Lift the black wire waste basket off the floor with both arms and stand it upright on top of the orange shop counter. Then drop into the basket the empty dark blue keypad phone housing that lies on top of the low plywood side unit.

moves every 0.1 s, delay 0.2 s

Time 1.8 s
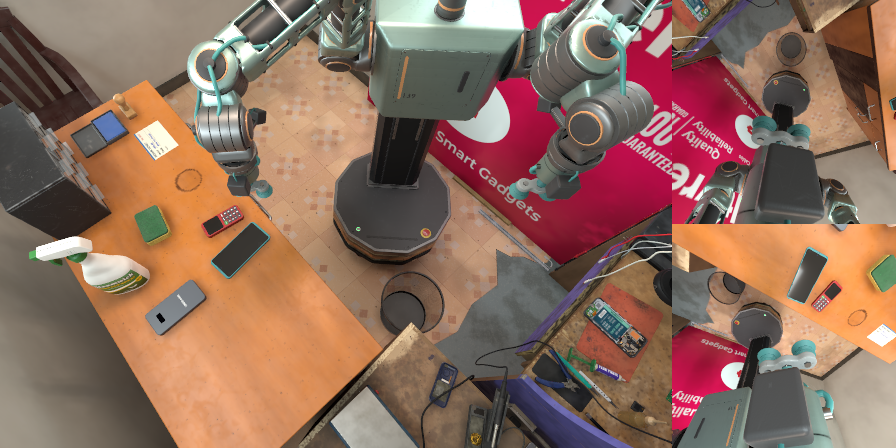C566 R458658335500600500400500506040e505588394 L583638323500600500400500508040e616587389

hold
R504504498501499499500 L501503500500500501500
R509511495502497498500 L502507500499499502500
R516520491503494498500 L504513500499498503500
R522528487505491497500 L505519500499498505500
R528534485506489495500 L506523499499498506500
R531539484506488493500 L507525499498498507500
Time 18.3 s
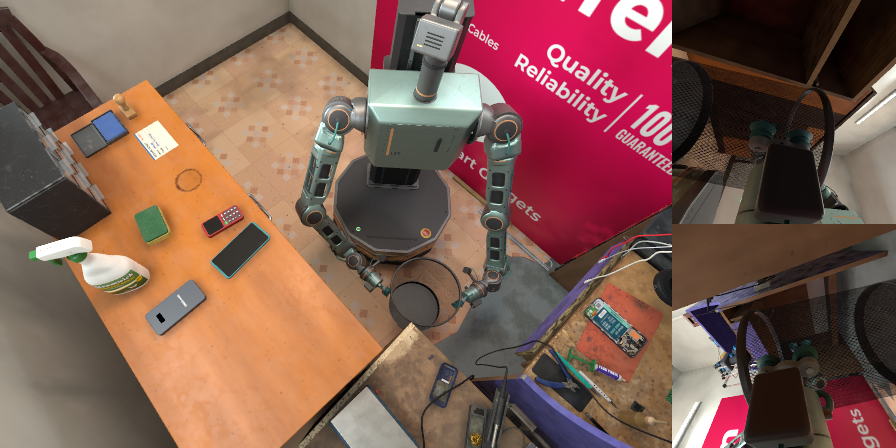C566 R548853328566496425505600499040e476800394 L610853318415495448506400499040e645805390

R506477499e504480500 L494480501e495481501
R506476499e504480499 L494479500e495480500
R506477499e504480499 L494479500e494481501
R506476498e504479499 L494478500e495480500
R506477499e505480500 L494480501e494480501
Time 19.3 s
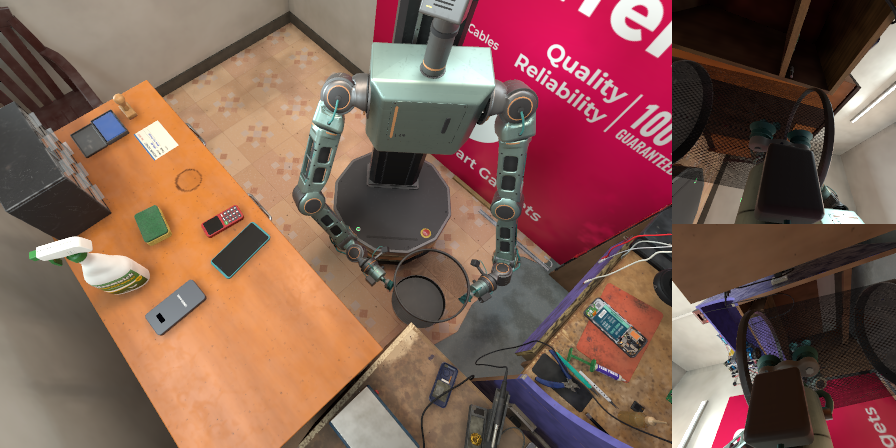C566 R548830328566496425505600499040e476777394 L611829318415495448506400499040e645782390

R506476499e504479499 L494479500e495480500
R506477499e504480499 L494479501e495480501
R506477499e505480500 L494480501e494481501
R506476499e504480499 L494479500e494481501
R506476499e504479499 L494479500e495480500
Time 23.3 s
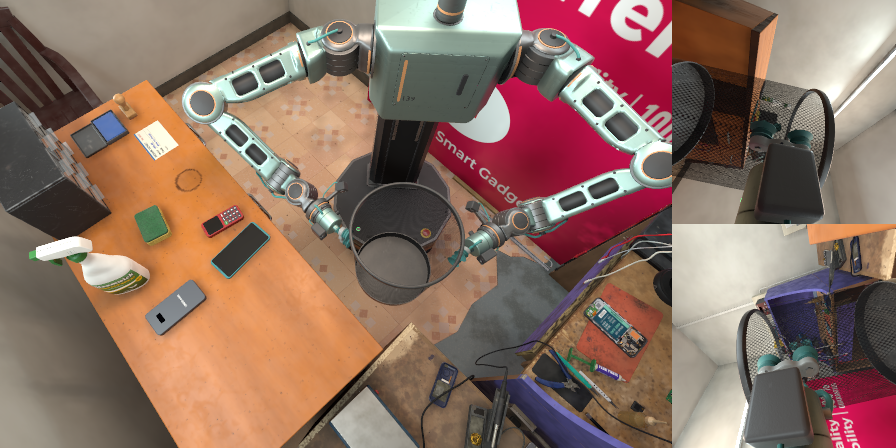C566 R506708327566496425506600500040e419677409 L568709317415496448506400498040e673669356

R480449499 L470449501e484463494
R480450498 L470449500e482463496
R477453495500501500500 L467451497
R472457491 L462456493500501500500
R467465485500502500500 L457465487
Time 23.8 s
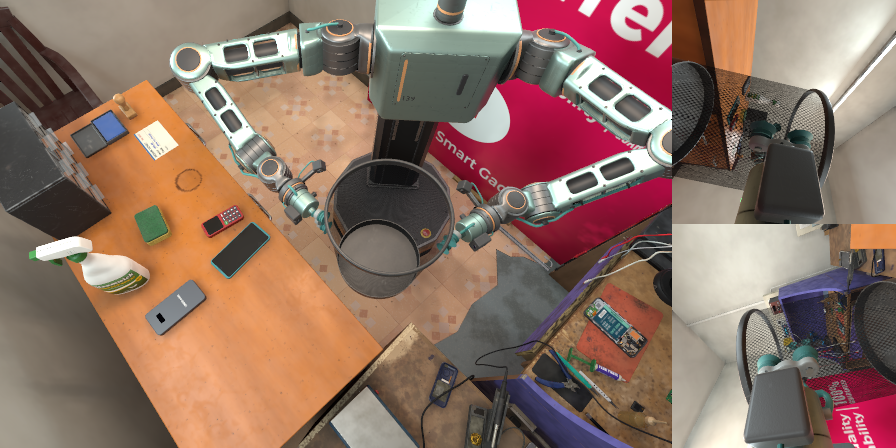C566 R492683326566495425506600499040e414667427 L554683316415495448506400499040e667652354

R464476480500503500500 L453476481500501500500
R462487476 L451486476500502500500
R461495473500503500500 L450494473500502500500
R462500472500503500500 L451499471500502500500
R462502472500503500500 L451501472500502500500
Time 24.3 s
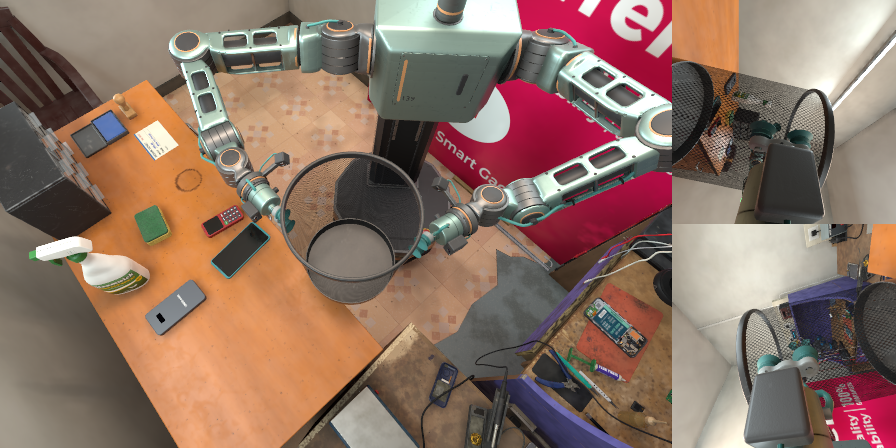C566 R472667319565495424506600499040e413665433 L534668307413495450506400499040e649640350

R463502472500504500500 L451502472500502500500
R463502471500504500500 L451502472500502500500
R463502471500503500500e505501478 L451502473500502500500
R463503471500503500500 L451502473500502500500
R465506473500504500500 L453505474500502500500
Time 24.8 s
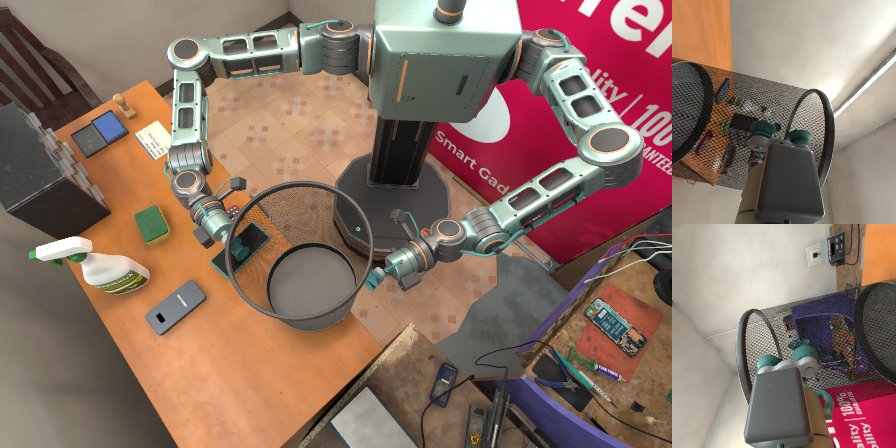C566 R449669305561496421506600499040e414664424 L510669290411496454506400498040e624646345

R470509476 L457509478500502500500
R480515482 L467515485
R491519488500502499500 L480519494
R500519493 L489519500500500501500
R505515497 L493516503
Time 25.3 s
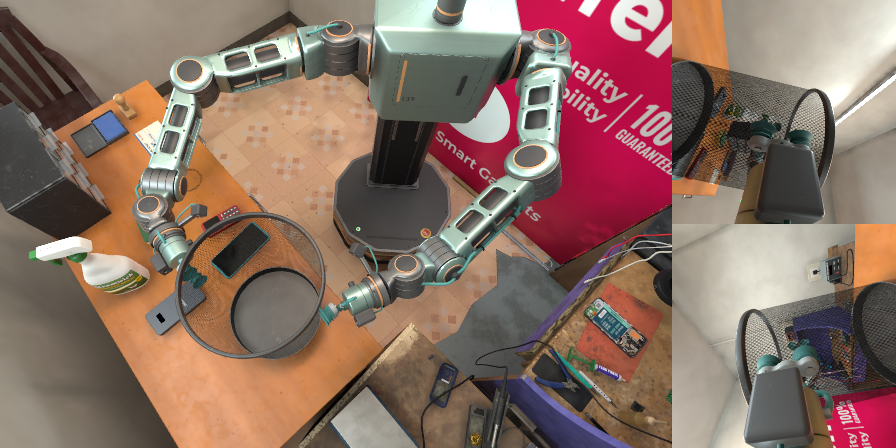C566 R429674293559496419505600499040e418666412 L490674276410496457505400499040e597662347

R507510498 L495510504
L494507504
hold
hold
R503508498
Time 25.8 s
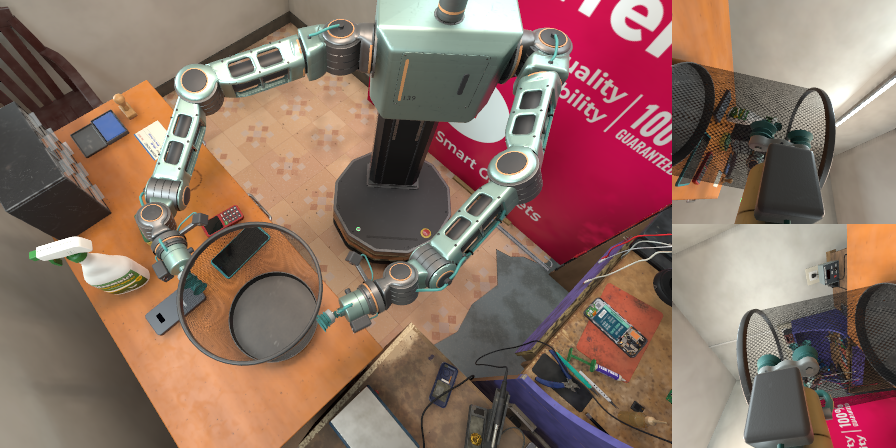C566 R428679292558496418505600498040e419669409 L490681275410495457506400499040e593669348

R501508501 L494502505
R497507506 L499502507
R491507511 L507502507
R485506514 L515501506
R484507521 L524499503
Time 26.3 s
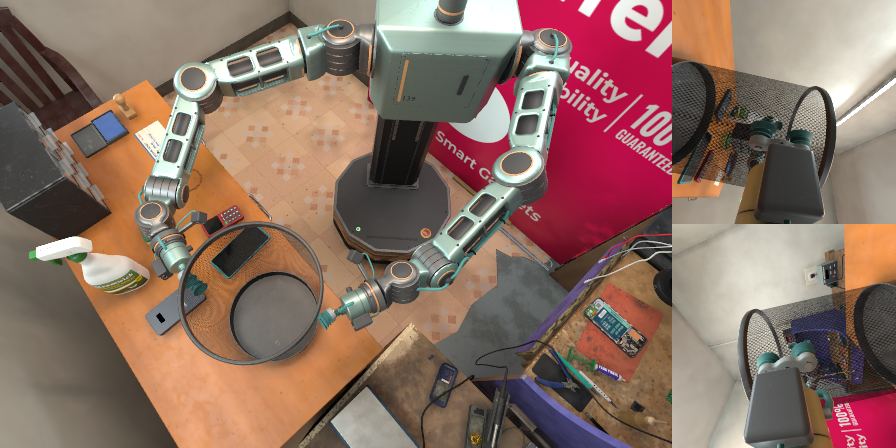C566 R427680293558496418505600499040e418669410 L491681276410495457506400499040e596668348

R487511531501501501500 L534497499500499500500
R497517539502501502500 L543494496500497500500
R512525544504501502500 L547490492500494500500
R525533543506500502500 L548489487500493500500e543485498
R533537537506500502500 L549490484501493500500
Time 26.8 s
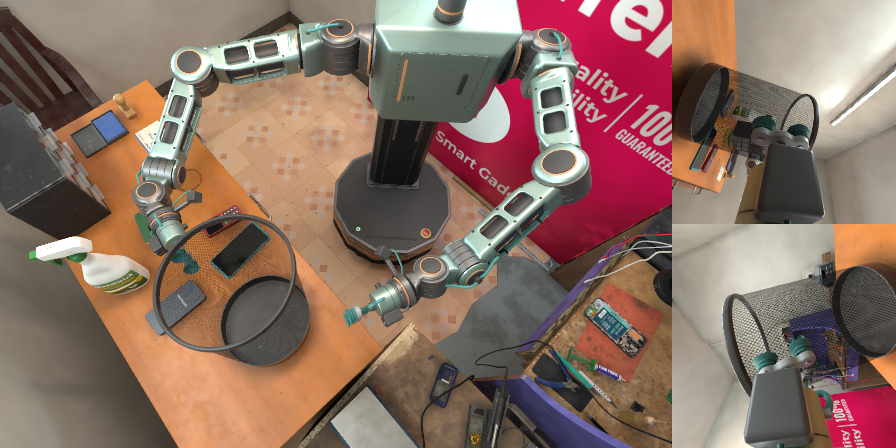C566 R422683309556497417504600499040e415668423 L508679277411495454506400499040e612660344

R537530530504501502500 L549490482501493500500
R541523530504501503500 L550487485500493500500
R545519528503500503500 L549486490500493500500
R548519520503500502500 L549486490500493500500
R549520510504501502500 L548488487500493499500
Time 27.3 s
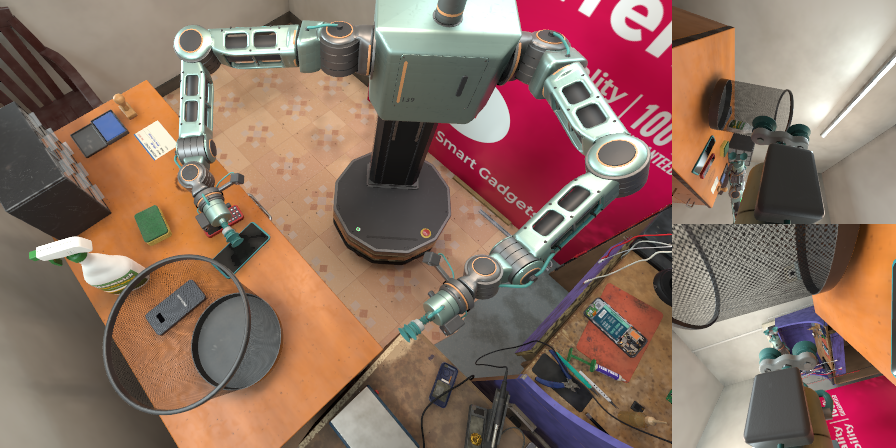C566 R442698327555507416500600508040e413670444 L535673270418495443506400499040e634652344

R550519503505501503500 L548489485500493500500
R552516498504501503500 L546488487500494500500
R552514493504501502500 L542489490500494500500
R551512487504501502500 L533491492500495500500
R549511482504501503500e506502452 L524495493500496500500
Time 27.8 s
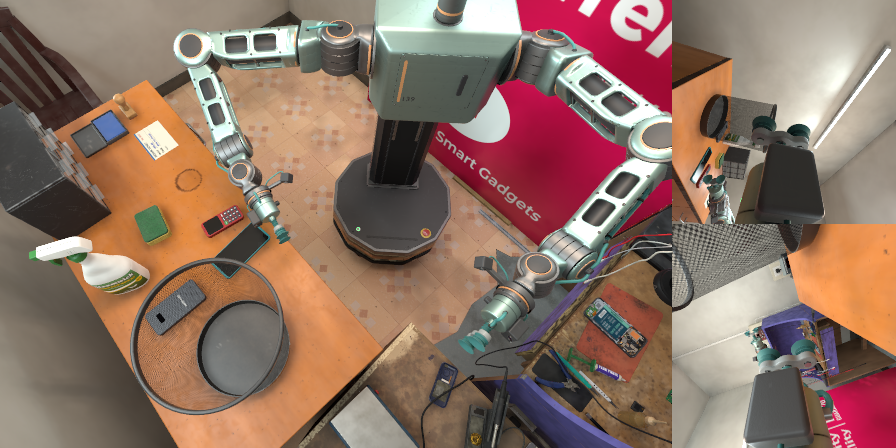C566 R469708329552515416495599515040e413671442 L560666263426495433506400500040e652646349

R548510478504502503500e509503447 L515497495
R547509475505502503500e513503445 L506499498500499500500
R545506472505502503500e517502445 L501499500
R544505470504502503500
R544503469504502503500
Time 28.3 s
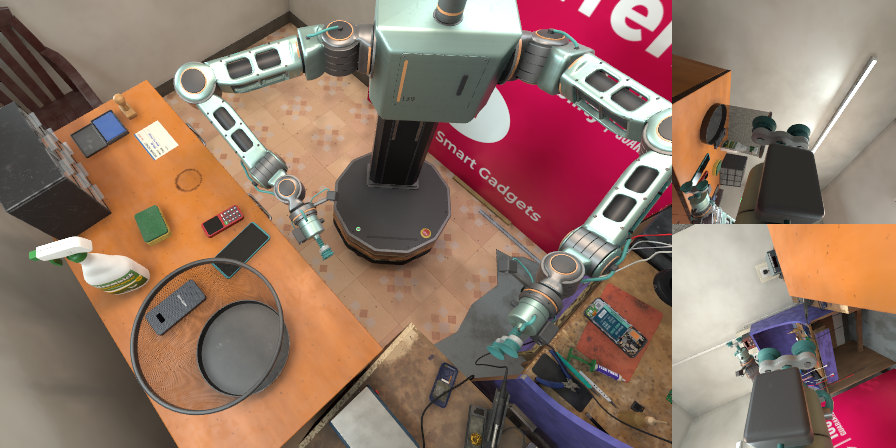C566 R495713317549524416491597523040e417672415 L569664261430495429506400501040e658644352

R544502468504502503500
R544501468504502503500
R545501469504502503500
R545500470505502503500e540494456
R545500470505502503500
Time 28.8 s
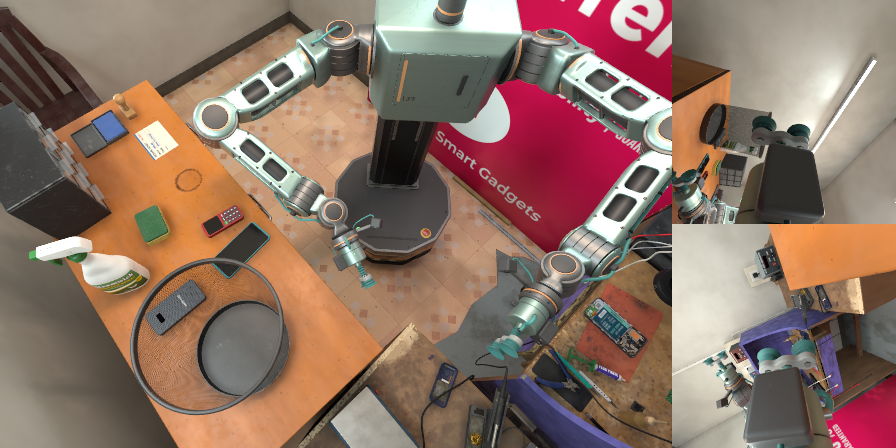C566 R519715300545533417487594530040e432670386 L569664261430495429506400501040e658644352

R545500470504502503500 L500500500
R545499470504502503500
R545500470504502503500
R545500470504502503500
R544500469504502503500e555500477
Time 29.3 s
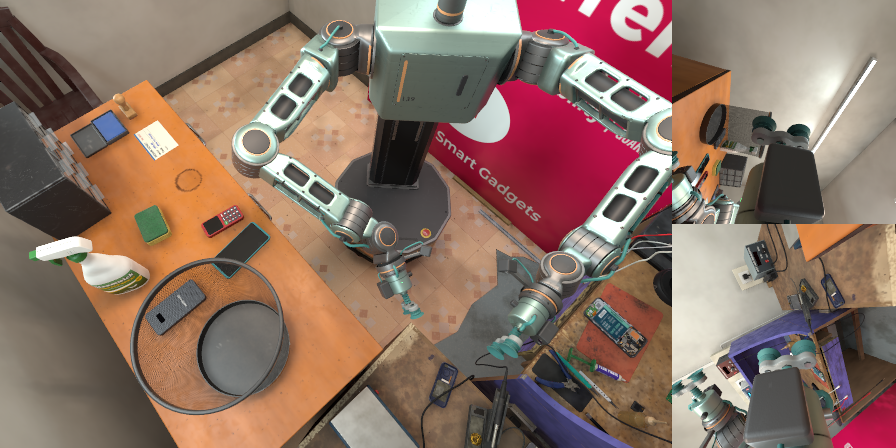C566 R544715283540542418484591539040e456667364 L569664261430495429506400501040e658644352

R544500468504502503500e558502480
R541501469504502503500e558503485
R537500471504502503500e557502489
R530500476503502503500e550503494
R522499482502501502500
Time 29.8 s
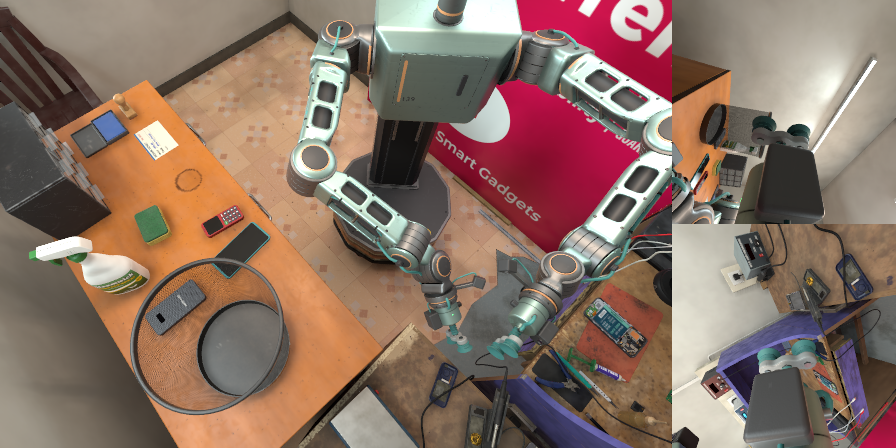C566 R567715266534550420481587546040e487667353 L569664261430495429506400501040e658644352

R512500489501501501500
R504500495
R500500499500500500500
hold
hold
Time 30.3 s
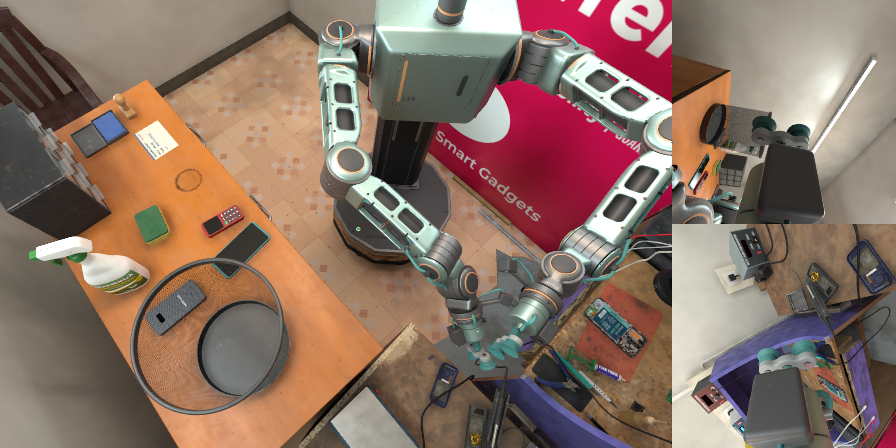C566 R576715259532553421480585549040e505668351 L569664261430495429506400501040e658644352

R500501500 L500501500
R500506500e500506500 L500506500e502508500
R500513500e500513500 L500513500e502515500
R500519500e500519500 L500519500e501519500
R500524500e500522500 L500523500e500521500
R500525500e500523500 L500525500e500523500
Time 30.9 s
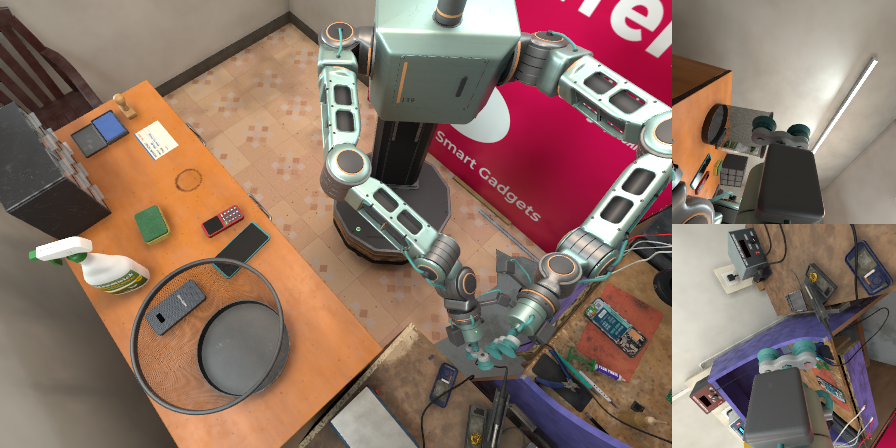C566 R576718259532553421480585549040e505670351 L569667261430495429506400500040e658647352

R500524500e500523500 L500524500e500523500
R500521500e500522500 L500521500e501522500
R500519501e499520500 L500519501e501520500
R499517501e499518500 L500517501e500518500
R499518500e500519500 L500518500e500519500
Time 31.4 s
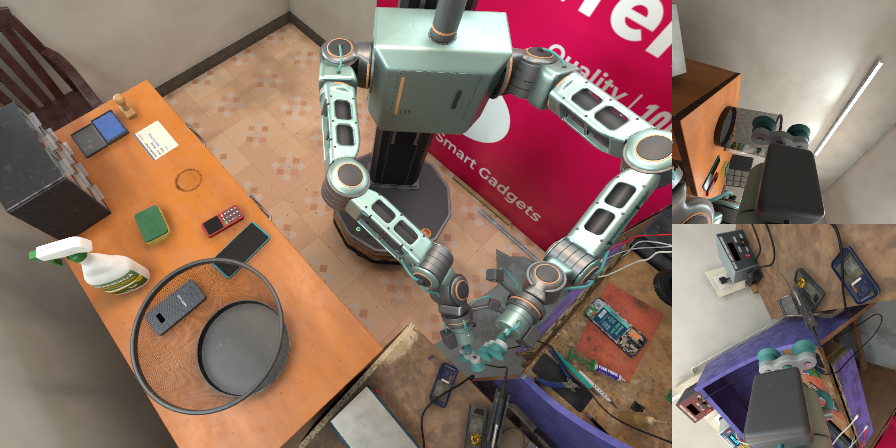C566 R576731259532553421480585549040e505683351 L569679261430495429506400501040e658659351

R500520500e501519500 L500520500e500519500
R501519500e501519500 L500519500e500518500
R500516500e500517500 L500517500e500517500
R499516500e500517500 L500516500e500517500
R500516500e500517500 L500516501e500517500
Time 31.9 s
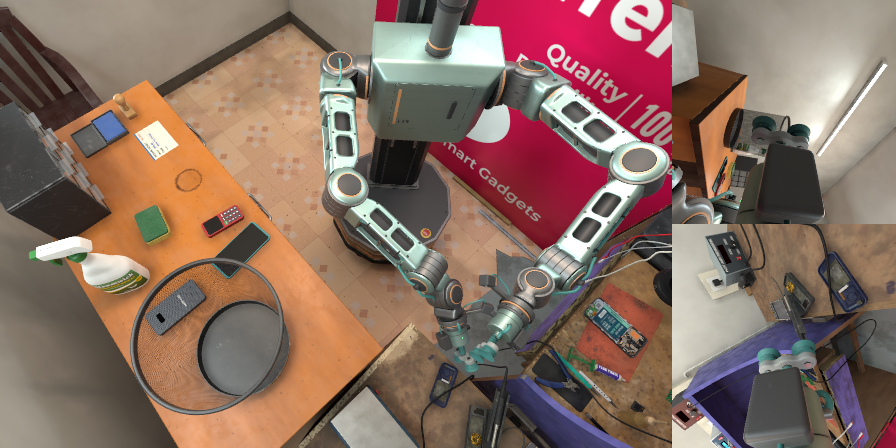C566 R576741259532553421480585549040e505693351 L569690261430495429506400501040e658669352

R500518500e500518500 L500518500e500518500
R500518500e500518500 L500518500e500518500
R500516500e500517500 L500516500e500517501
R500511501e499514500 L500511500e500514502
Le500507501
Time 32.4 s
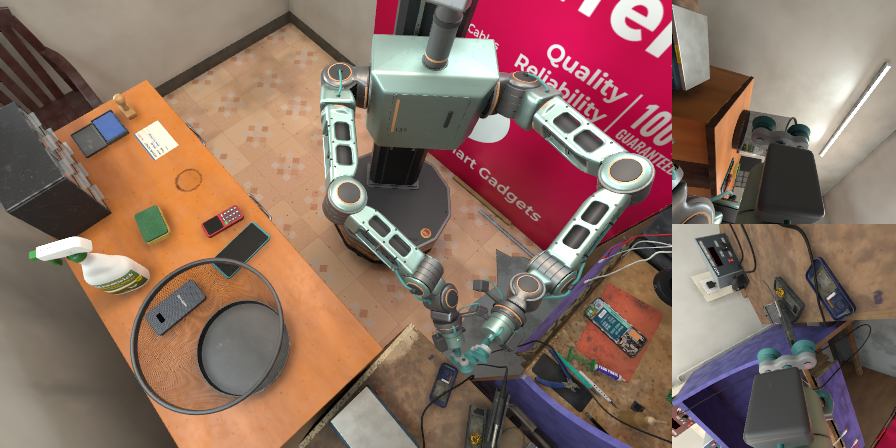C566 R576750259532553421480585549040e505702351 L569699261430495429506400501040e658679351

hold
hold
R500501500
hold
R500502499
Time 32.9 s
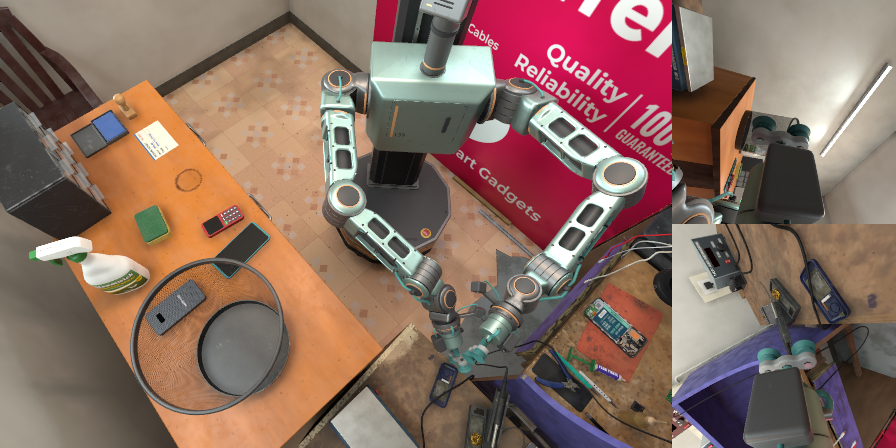C566 R576753260532553421480585549040e504706351 L569702261430495429506400501040e658682352

R500508496
R500517491
R501527485500501500500
R502533481
R502533482500501500500
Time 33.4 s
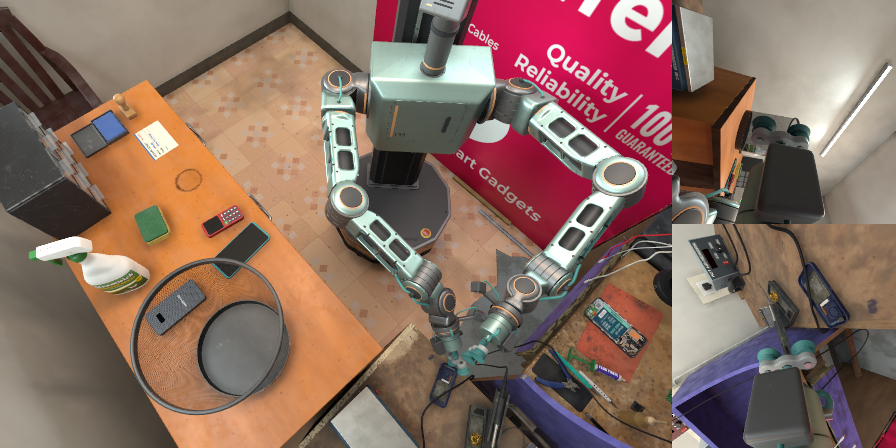C566 R576757257532553421480585549040e507708351 L569702261430495429506400501040e658682352

R501529485
R501522491
R499515498
R494509505
R487505511
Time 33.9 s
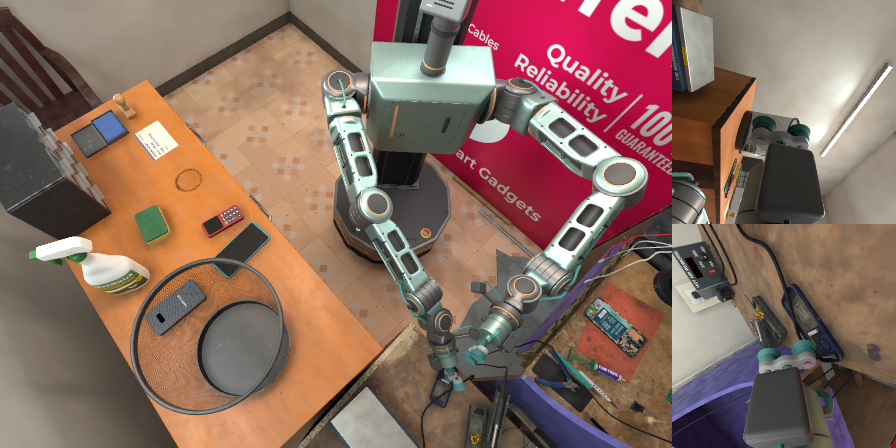C566 R576773249531553421480585550040e523721355 L569702261430495429506400501040e658682352

R482502518
R479502522
R478502523
R478502523 L500500500
R478502523e459498503
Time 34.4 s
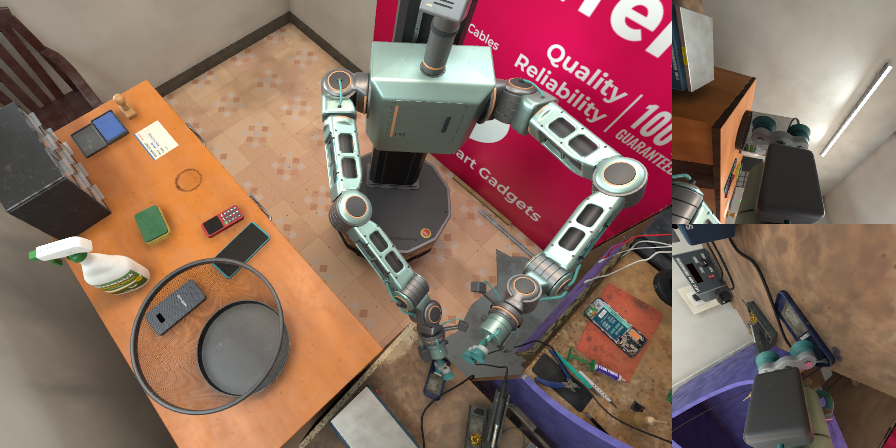C566 R570775256530553421481585549040e506719352 L569702261430495429506400501040e658682352

R477502523e463499504
R477502522
R478501521
R483494517
R489486512501501500500
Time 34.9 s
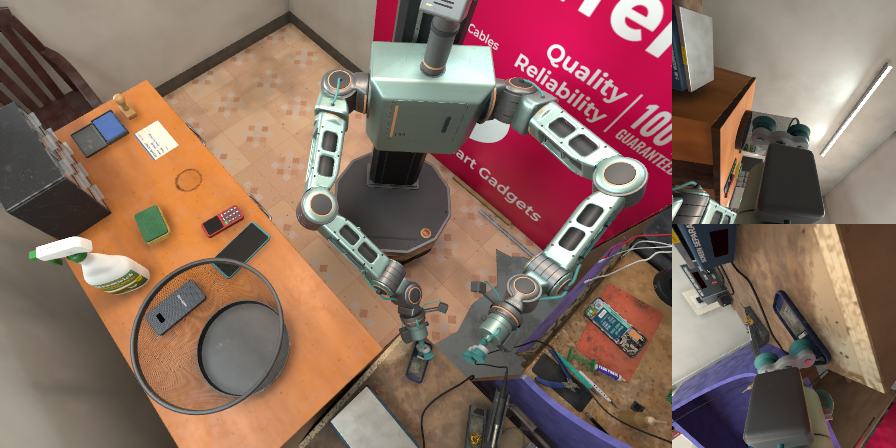C566 R558775268531553421481585549040e485716354 L569702261430495429506400501040e658682352

R494481506504503499500
R497482502507505499500
R498489500511507499500
R498495500514509499500
R498498501516511498500
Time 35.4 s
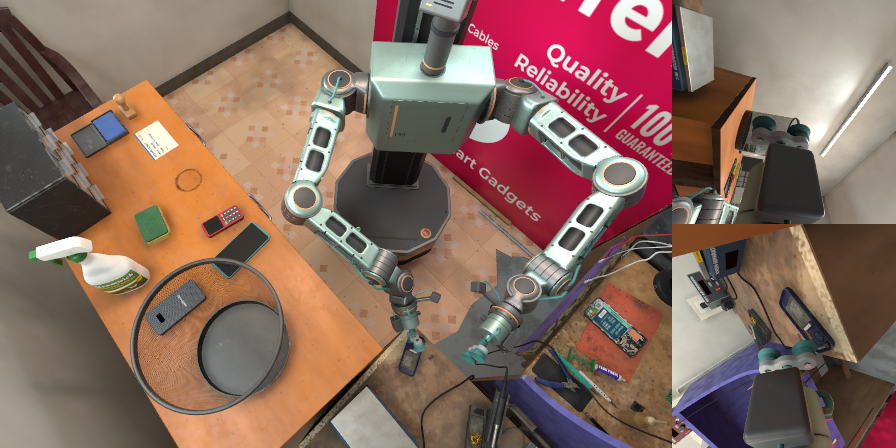C566 R552768274528557423484582554040e478710355 L569702261430495429506400501040e658682352

R497499501516511498500
R498499500516511499500
R498498500516511499500
R497498500516511499500
R497498500516510499500
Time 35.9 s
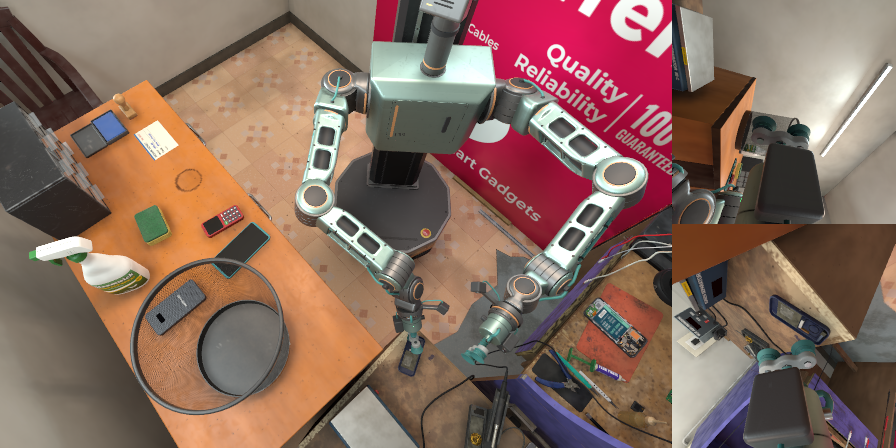C566 R551767274517576437499564577040e487707353 L569702261430495429506400501040e658682352

R497499500515510499500
R497499501515511499500
R498499501514510499500
R498499500513508499500
R498500500510506499500
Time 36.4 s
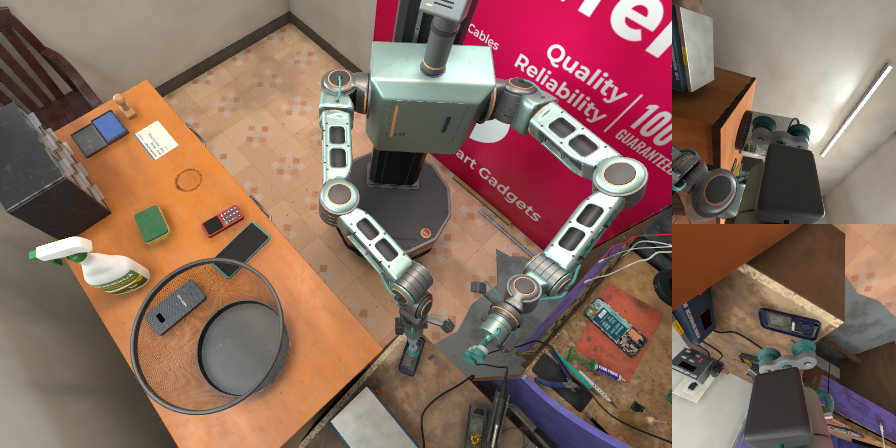C566 R549766274510591460517538591040e503703351 L569702261430495429506400501040e658682352

R499499501506505500500
R499498500503503500500
hold
hold
hold
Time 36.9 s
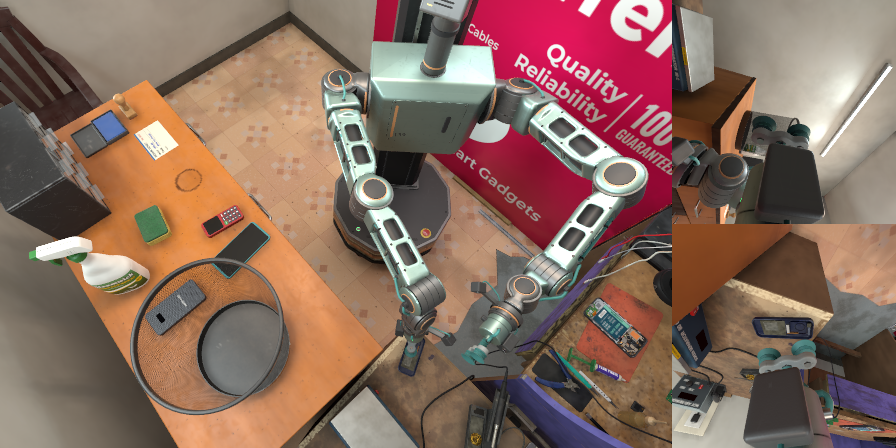C566 R549766275508596474528523593040e522702353 L569702261430495429506400501040e658682352

R501509499501502500460e514506504
R503517496502505500500e526511507
R506519493503506500500e524514507
R505521493504507499500e515518505
R505525493504507499500e509523504
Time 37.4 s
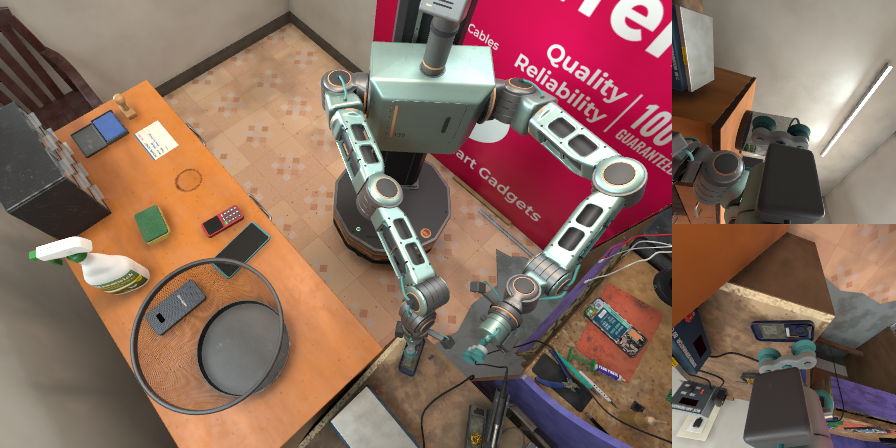C566 R550769274508596475531522592040e528704355 L569702261430495429506400501040e658682352

R504525493503506499500e504523502
R503523494502504500500e500523502
R502519495501502500500
R501514497
R500509498
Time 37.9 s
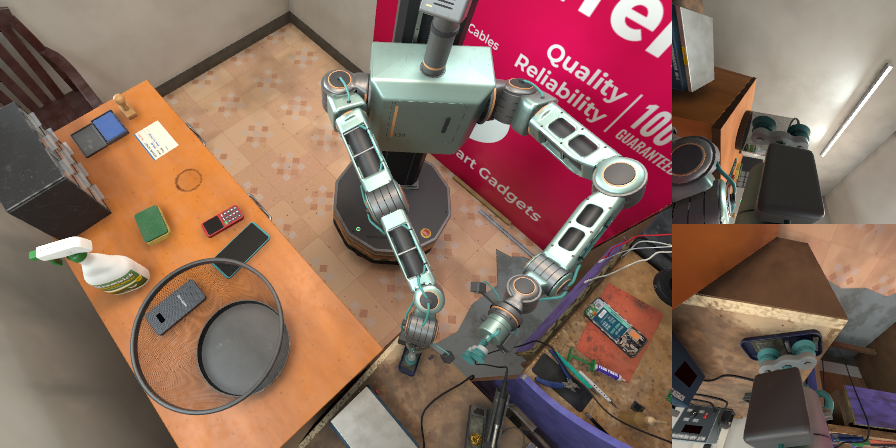C566 R553780270506598480541516590000e533715357 L569702261430495429506400501040e658682352

hold
R499500500e499489498
R499493500e497473495
R497482503e491457494
R496471507e488447494
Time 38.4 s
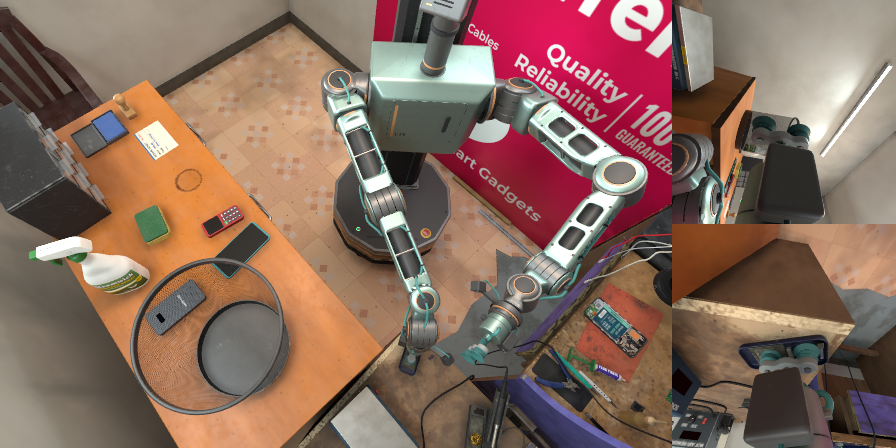C566 R553783270505598481541516590000e532718357 L569702261430495429506400501040e658682352

R497466511
R497466511
R497472509
R498480507
R499489504
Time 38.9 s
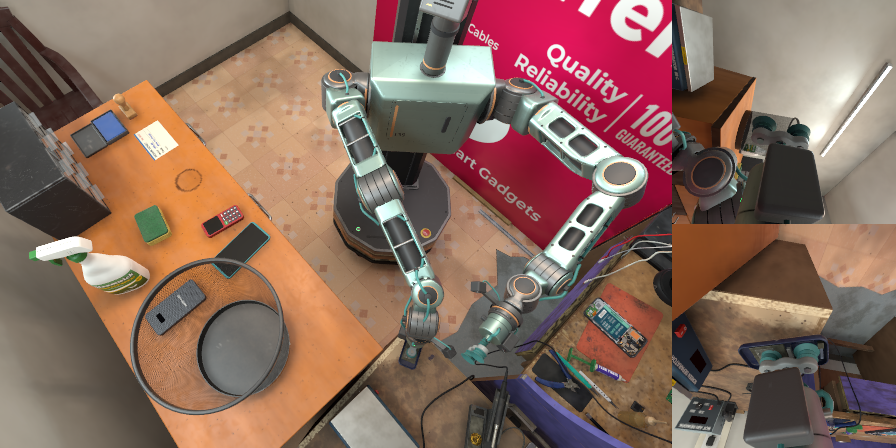C566 R552768274506598480541515590000e526693355 L569702261430495429506400501040e658682352

hold
hold
hold
R497493505498501501500
R494483511497500502500
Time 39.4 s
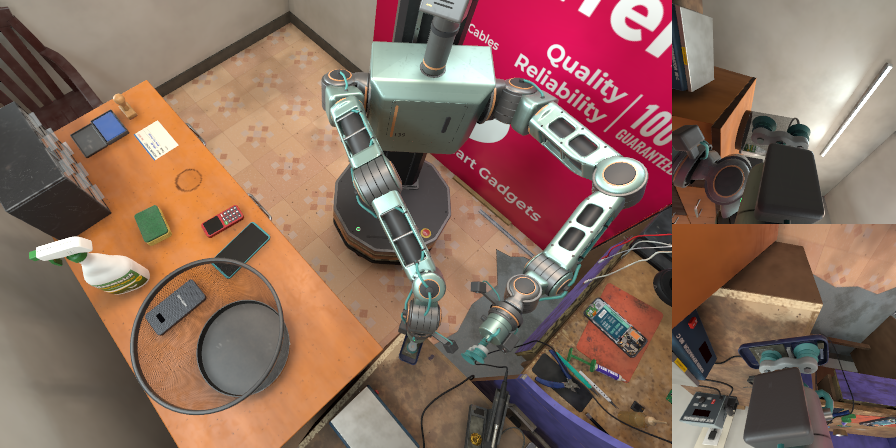C566 R552763276506598481541515590000e524686356 L569702261430495429506400501040e658682352

R490473517496500502500
R488466522496500503500
R485459524495499504500
R482455523494499504500
R479452519494500504500
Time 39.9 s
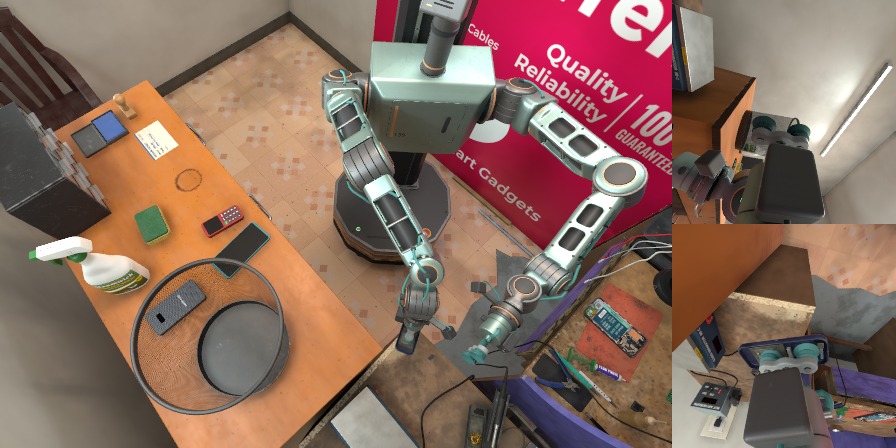C566 R548752282504597476541521589000e517670360 L569702261430495429506400501040e658682352

R476452514494500504500
R474453509495500505500
R472453504495499505500
R471453500495500504500
R470453498494500504500
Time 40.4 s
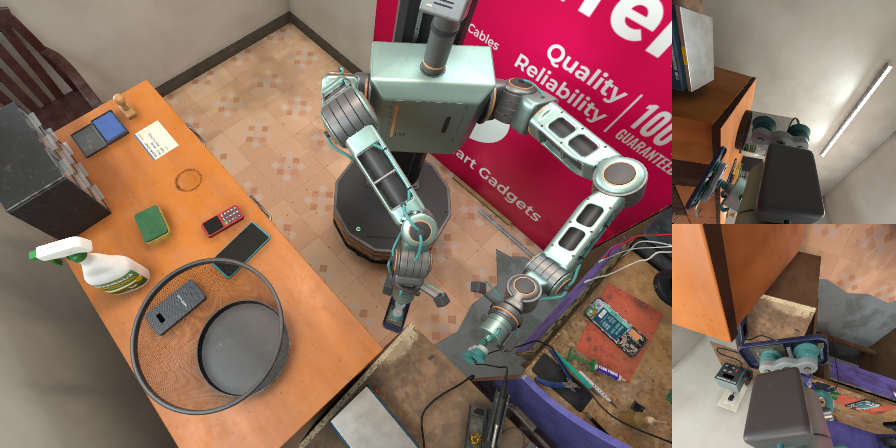C566 R537727292497594466537533587000e506648372 L569702261430495429506400501040e658682352

R469454495494500504500
R470454493495499504500
R471454492495499504500
R471454491495500503500
R471454491495500503500
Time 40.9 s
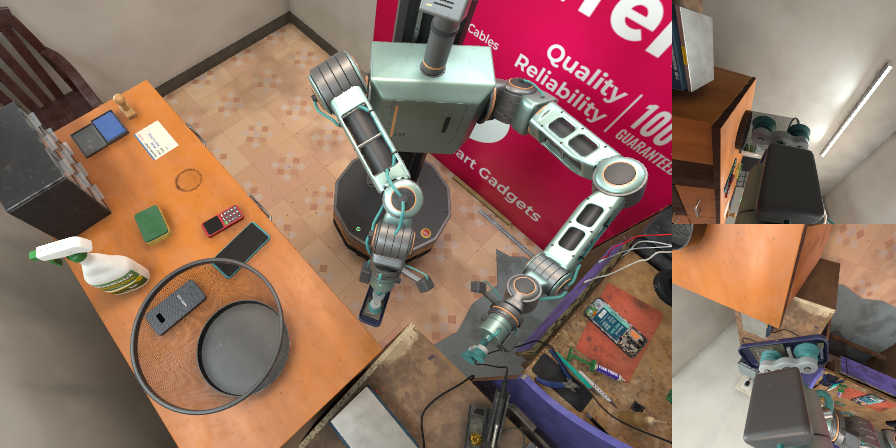C566 R520702291491590457534543584000e501637383 L569702261430495429506400501040e658682352

R471454491495500503500
R471454491495500504500
R470455491496500504500
R469455492496500503500
R467457493496499503500
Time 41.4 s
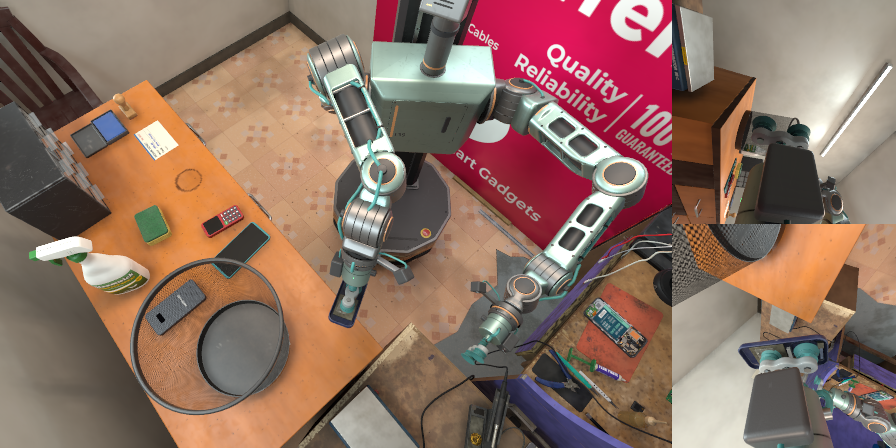C566 R505677286487586451530551580000e501632389 L569702261430495429506400501040e658682352

R463460494496499503500
R460463494496500503500
R456468494496500502500
R453476493497500502500
R449487492
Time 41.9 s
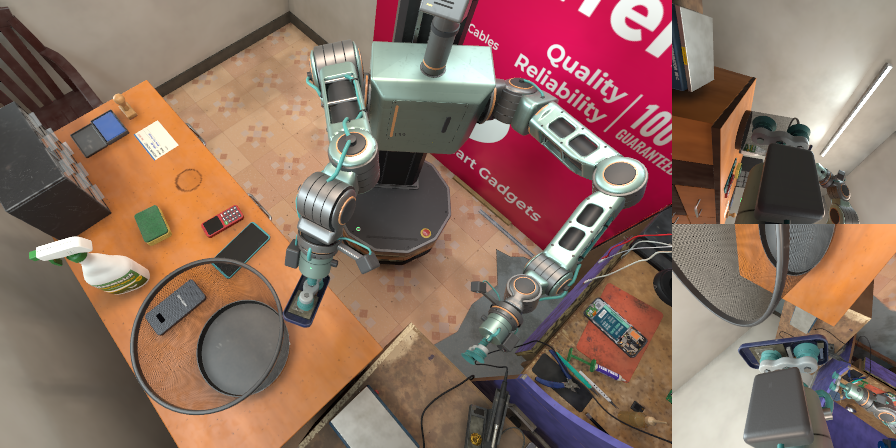C566 R486655283483582446527557578000e500634387 L569702261430495429506400501040e658682352

R448499490
R454511489
R462519488
R471524487500500500500
R478527487
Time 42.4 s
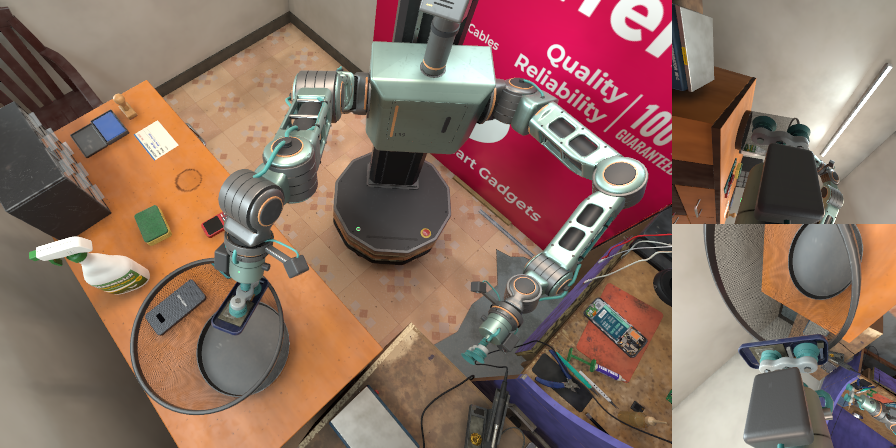C566 R460650279482581444526559577000e490643378 L569702261430495429506400501040e658682352

R483530487
R485531488
R487531488500500500500
R490531488
R492527489
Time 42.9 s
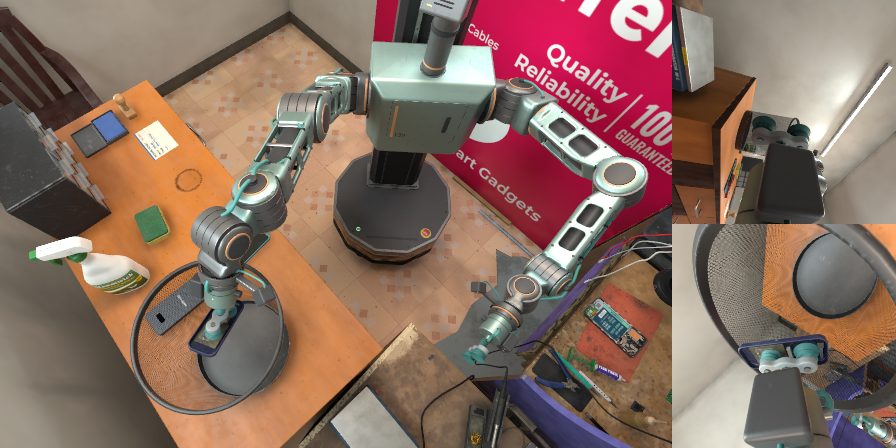C566 R448665273482581445526558577000e483651372 L569702261430495429506400501040e658682352

R494520492
R497511496
hold
hold
hold
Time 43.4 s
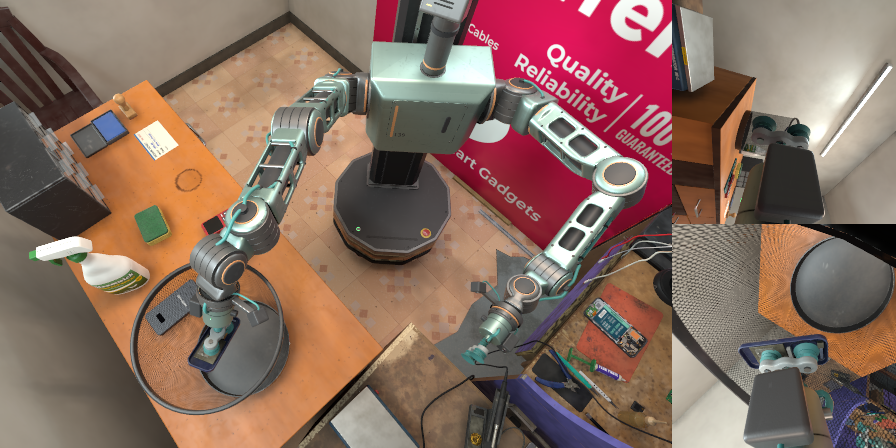C566 R444678268482582446526557578000e480656369 L569702261430495429506400501040e658682352

R499499499500500500530
hold
R500500499
hold
hold
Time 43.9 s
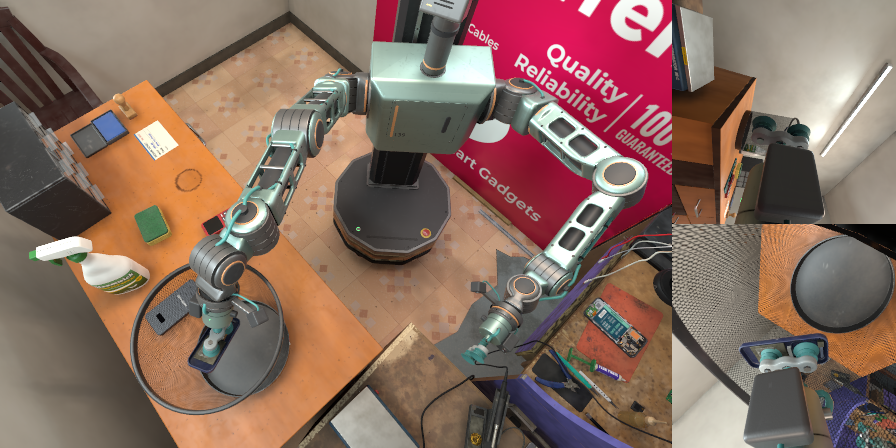C566 R444678268482582446526557578040e480657369 L569702261430495429506400501040e658682352

hold
R500499501
R502492503
R505483506
R508472510
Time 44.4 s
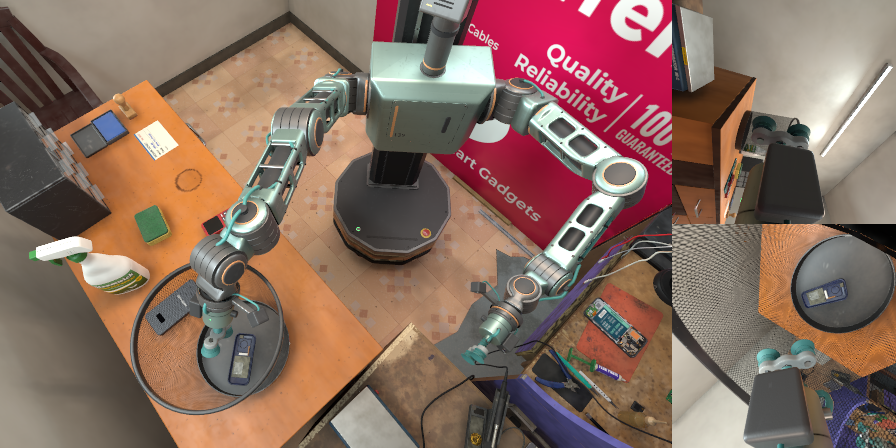C566 R444677268482582446526557578040e480657369 L569702261430495429506400501040e658682352

R512464514
R517459516499500500500
R522458517
R529461517499500501500
R536467516
